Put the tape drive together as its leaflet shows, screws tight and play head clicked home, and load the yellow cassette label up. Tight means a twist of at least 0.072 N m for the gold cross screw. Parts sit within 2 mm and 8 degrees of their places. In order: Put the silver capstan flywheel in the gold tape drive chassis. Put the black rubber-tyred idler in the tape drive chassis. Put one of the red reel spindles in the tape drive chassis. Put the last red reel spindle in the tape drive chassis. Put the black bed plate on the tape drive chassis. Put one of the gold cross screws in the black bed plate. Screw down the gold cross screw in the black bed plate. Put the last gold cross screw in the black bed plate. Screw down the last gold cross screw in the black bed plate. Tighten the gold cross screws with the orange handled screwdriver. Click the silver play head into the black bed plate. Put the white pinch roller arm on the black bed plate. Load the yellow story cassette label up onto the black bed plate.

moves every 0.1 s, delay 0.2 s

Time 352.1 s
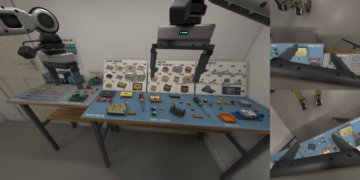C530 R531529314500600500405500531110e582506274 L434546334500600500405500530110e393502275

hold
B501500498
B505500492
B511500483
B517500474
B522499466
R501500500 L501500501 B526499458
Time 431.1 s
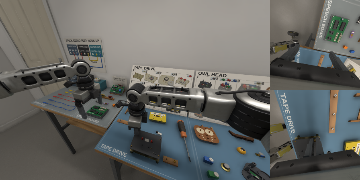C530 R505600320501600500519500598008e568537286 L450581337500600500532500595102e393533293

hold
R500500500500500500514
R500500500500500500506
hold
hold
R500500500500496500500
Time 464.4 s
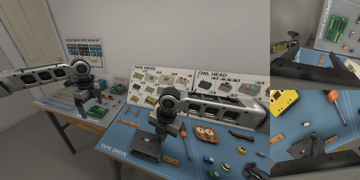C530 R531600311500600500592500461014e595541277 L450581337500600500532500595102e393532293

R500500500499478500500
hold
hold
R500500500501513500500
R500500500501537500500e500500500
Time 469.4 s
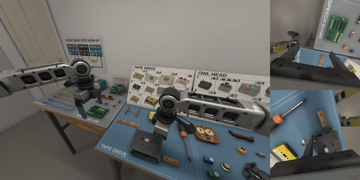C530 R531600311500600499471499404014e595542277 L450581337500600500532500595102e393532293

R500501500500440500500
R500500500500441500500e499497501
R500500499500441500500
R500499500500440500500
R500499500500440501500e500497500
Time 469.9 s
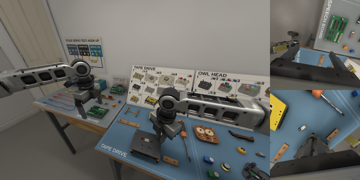C530 R531599311501600499574499433014e594540277 L450581337500600500532500595102e393532293

R500501500500445501486
R500500500500466500500
R500500500500487500500
hold
R500500500500505500500
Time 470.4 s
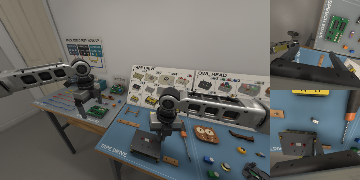C530 R531600311500600499600500503008e595541277 L450581337500600500532500595102e393532293

R500500500500526500500
R500500500500547500500
R500500500500557500500e500500500
R500500500500559500500
R500500500500560499500
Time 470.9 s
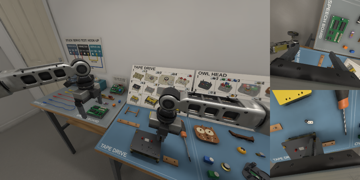C530 R531600311500600499585500447008e595541277 L450581337500600500532500595102e393532293

R500500500500560499500e500500500
R500500500500560500500
R500500500500559500500
R500500500500559500500e500501500
R500500500500560499500
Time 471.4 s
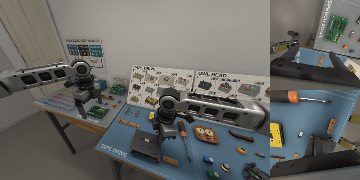C530 R531600311500600500488500401008e595542277 L450581337500600500532500595102e393532293

R500500500500560499500
R500500500500560500500e500500500
R500500500500559500500
R500500500500559500500
R500500500500560500500e500501500
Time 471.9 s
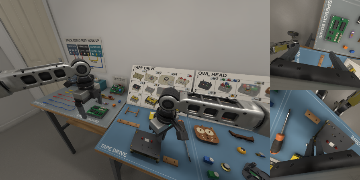C530 R531600311500600499405500467008e594542277 L450581337500600500532500595102e393532293

R500500500501560500500
R500500500501560500500
R500500500500559500500e500500500
R500500500500559500500
R499500500500560500500
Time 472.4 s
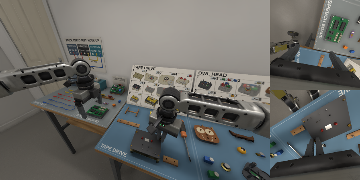C530 R531600311500600500430500571008e595543277 L450581337500600500532500595102e393532293

R499500500500560500500
R499500500500555500500
R500500500500534500500e500499500
R500500500500513500500
hold
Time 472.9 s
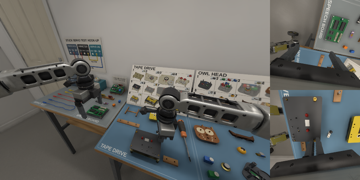C530 R531600311500600500519500598008e595544277 L450581338500600500532500595102e393532293

hold
R500500500500499500514
R500500500500499500506
R500500500500496500500
R500500500500476500500
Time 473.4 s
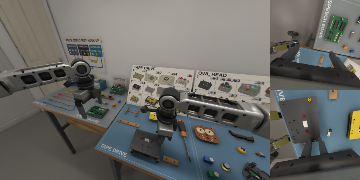C530 R531600311500600500520500598014e595544277 L450581337500600500532500595102e393532293

R500500500500454500500
R500500500500443500500
R500500500500441500500e500497500
R500500500500441500500
R500500500500442500500
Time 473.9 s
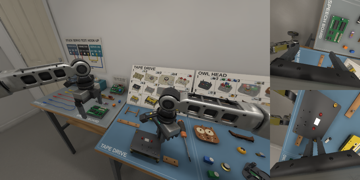C530 R531600311500600500444500583014e595544277 L450581337500600500532500595102e393532293

R500501500499442500500e499497501
R500500500499441500500
R499500499500441500500
R499500499500441501500
R500500500500442500500e500498500
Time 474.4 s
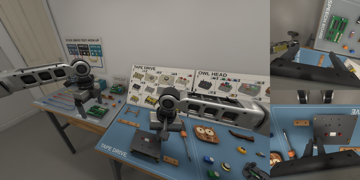C530 R531600311500600500401500487014e595542277 L450581337500600500532500595102e393532293

R501500501500442500500
R500500501500441500500
R500500500500441500500e500498500
R500500500500441500500
R500500500500442500500
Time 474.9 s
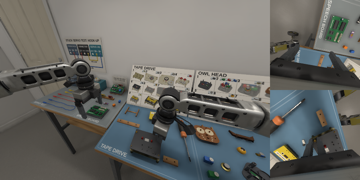C530 R531600311500600500467500406014e595542277 L450581337500600500532500595102e393532293

R500501500500442500500e499497501
R500500500500441500500
R500500499499441500500
R500500500500442500500
R500500500500442500500e500497500
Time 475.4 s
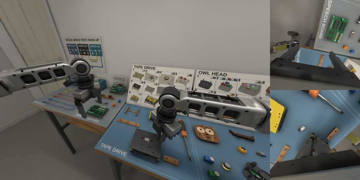C530 R531599311500600499569499428014e595540277 L450580337500600500532500595102e393532293

R500500500500441500500
R500500500500441501500
R500501500500441501500
R500500500500442500500e500498500
R500500500500446500500
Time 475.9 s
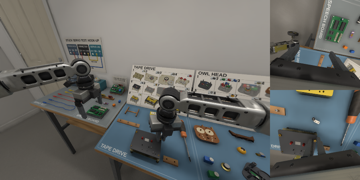C530 R531600311500600500595500530014e595541277 L450581337500600500532500595102e393532293

R500500500500466500500
R500501500500488500500
R500500500500498500500
hold
R500500500500500500486
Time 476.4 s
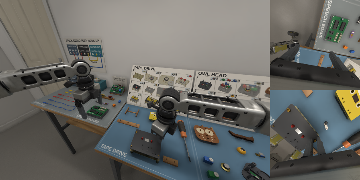C530 R531601311500600500568500574014e595541277 L450582337500600500532500595102e393532293

hold
hold
hold
R500500500500504500500
R500500500500525500500
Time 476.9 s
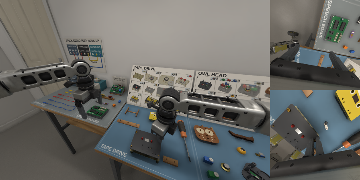C530 R531601311500600500568500574008e595541277 L450582337500600500532500595102e393532293

R500500500500547500500e501497500
R500500500500556500500
R500500500500558500500
R500500500500559500500
R500500500500559500500
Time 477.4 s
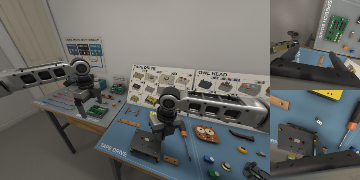C530 R531599311500600500600500503008e595540277 L450580337500600500532500595102e393532293

R500500500500558500500e500498500
R500500500500558500500
R500500500500559500500
R500501500500559500500
R500501500500559500500
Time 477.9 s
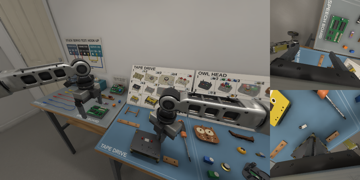C530 R531600311500600500547500412008e595541277 L450581337500600500532500595102e393532293

R500501500500558500500e500500500
R500501500500558500500
R500501500500559500500
R500501500500559500500e500501500
R500501500500558500500
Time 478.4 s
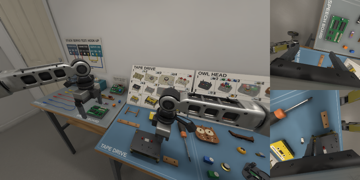C530 R531600311500600500443500418008e595542277 L450581338500600500532500595102e393532293

R500501500500558500500
R500501500500559500500e500502500
R500501500500559500500
R500501500500559500500
R500501500500559500500e500502500
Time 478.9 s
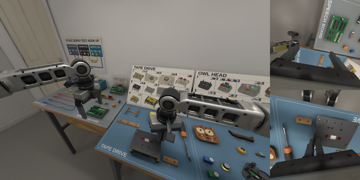C530 R531600311500600500401500514008e595543277 L450581337500600500532500595102e393532293

R500501500500559500500
R500501500500559500500e500500500
R500501500500559500500
R500501500500559500500
R500501500500555500500
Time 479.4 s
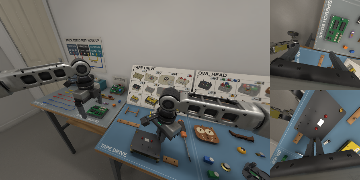C530 R531600311500600500468500595008e595544277 L450581338500600500532500595102e393532293

R500501500500534500500
R500501500500512500500
hold
hold
R500501500500500500514
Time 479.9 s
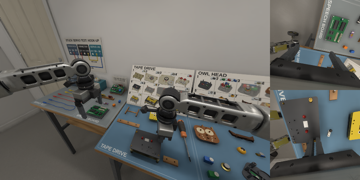C530 R531600311500600500520500598008e595545277 L450581337500600500532500595102e393532293

R500501500500500500507
hold
hold
R500500500
R502491500499498500500
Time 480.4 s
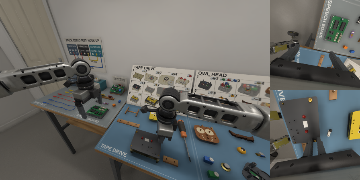C530 R531600311500600500520500598015e595545277 L450581337500600500532500595102e393532293

R504482501498494500504e503487499
R512483505495484502500
R521491508492473503503
R525498510491468505500
R525499510491466506503
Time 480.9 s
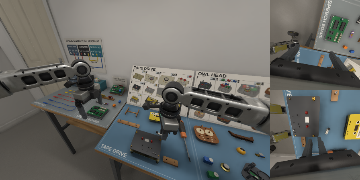C530 R536595313499600492497507600022e596542276 L450582338500600500532500595102e393532293

R525500509492466507500
R526500510492466509503
R526499510492467510500
R526499510492467511504
R525500510493467512500
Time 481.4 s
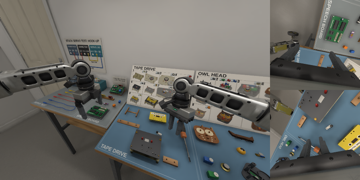C530 R550594318494596474437517576028e597544275 L450582337500600500532500595102e393532293

R525500510493468513503e490493507
R524503509494470514500e489492508
R521506509495473513500
R514513505497482509500
R506517502499492504500
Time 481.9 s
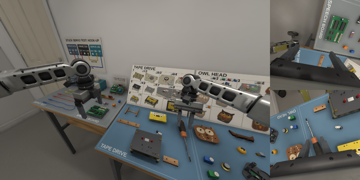C530 R564595324490590457404503528035e592543279 L450581337500600500532500595102e393532293

R502513500
hold
hold
hold
hold
hold
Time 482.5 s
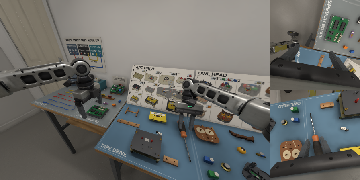C530 R565600324490589456402500521035e590545279 L450581337500600500532500595102e393532293

hold
R499507497500499500500
R499515495
R499517495499499500500
R500515497
R499514498
R499513499
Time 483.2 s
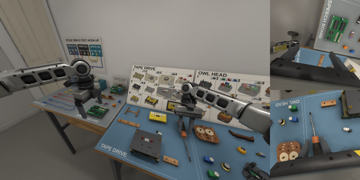C530 R565605322491589455402500520035e591549278 L450581337500600500532500595102e393532293

R500507500
hold
R500500500
R500500500500500500465
hold
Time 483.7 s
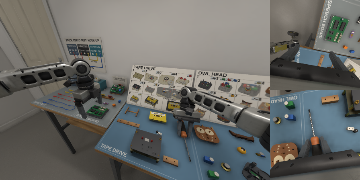C530 R565609322491589455402500520035e590551278 L450581337500600500532500595102e393532293

hold
hold
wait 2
R500487500
R499475500501499501500
R494470499502494506500
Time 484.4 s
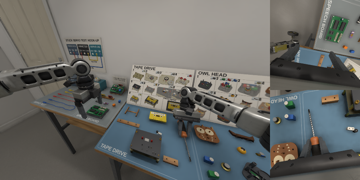C530 R565608322491589455402500520027e591550278 L450581337500600500532500595102e393532293

R487471498502488512500
R481477497504482518500e506493497
R477483497505478522500e504498497
R476486496506477524500e503503498
R476486496507477524500e503505497
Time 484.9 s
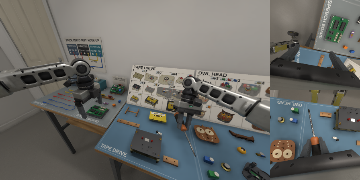C530 R557594321480588457404474494027e594546277 L450581338500600500532500595102e393532293

R478485496508477523500e503506496
R479484495509477523500e502505498
R480483495510478524500e503504498
R482482495511479524500e503506498
R483482495512479523500e503508496
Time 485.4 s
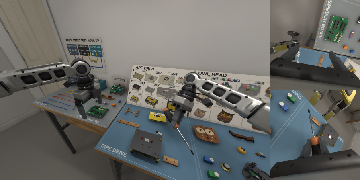C530 R545586318460581457436442450027e595548276 L450581337500600500532500595102e393532293

R484481495513479523500e502507497
R485480495514480523500
R486481495515481523500
R487482494516481523500
R489483494517481523500
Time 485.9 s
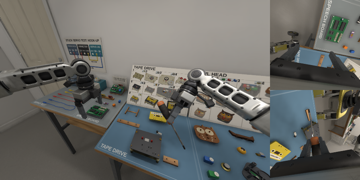C530 R536575315443570458489442419027e597552274 L450581337500600500532500595102e393532293

R490484494518482523500
R492485494519483522500
R493485493519484522500e502511495
R494487493518485521500e502510495
R496495495514489516500e501510496
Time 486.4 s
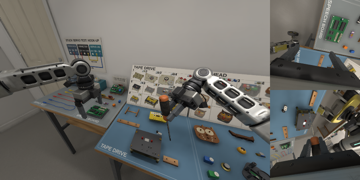C530 R531567312429557458536479409027e597559272 L450581337500600500532500595102e393532293

R497502497509493511500
R499503499504497505500
R500501500501499501500
hold
hold
